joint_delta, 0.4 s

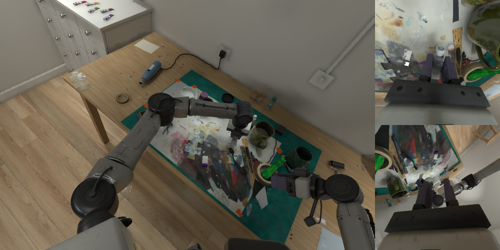R joints 104 14 -97 68 144 -74 147, 564 56 994, -32 62 -72, -91 1 41, 28. L joints 86 44 -85 76 83 -82 72, 655 324 833, 18 -4 -98, 64 -76 15, 23. Torso joints 236. Base. Camera 129 35 1582, 36 46 -81, 88 -46 13

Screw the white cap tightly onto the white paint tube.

R499501500501500501500500 L503419482279530444579496 T501 B500500500
